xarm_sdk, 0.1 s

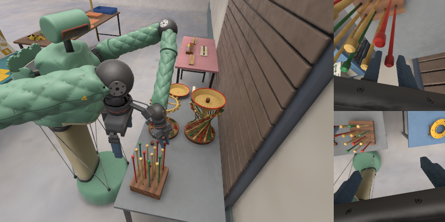R 496 -551 1446, 0 0 -100, 0 -100 0, 110. L 617 -272 1077, 25 -22 -94, 66 75 0, 29. Base. Camera 631 -890 1868, -2 75 -66, 100 7 5
right.set_servo_cartesian([496.2, -550.9, 1446.0, -179.9, 0.2, 0.0])
right.set_gripper_position(850)
left.set_servo_cartesian([617.4, -271.6, 1076.7, -179.9, 19.4, 138.9])
left.set_gripper_position(220)
base.move(0.0, 0.0, 0.0)

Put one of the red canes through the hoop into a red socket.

right.set_servo_cartesian([495.1, -550.6, 1446.5, -180.0, 0.1, 0.0])
left.set_servo_cartesian([616.8, -271.3, 1077.2, -179.9, 19.6, 138.9])
base.move(0.0, -0.1, 0.0)
